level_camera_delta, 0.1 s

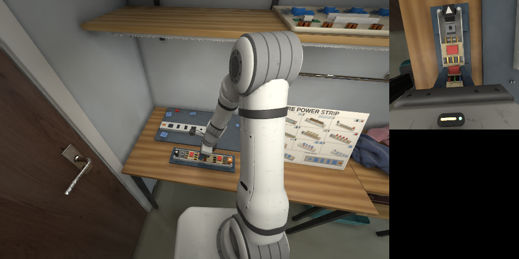R 35 671 430, -25 97 4, 17 0 99, 32. Base. Camera 726, 0 74 67, 100 0 0

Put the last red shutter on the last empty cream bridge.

R499492500500500500508
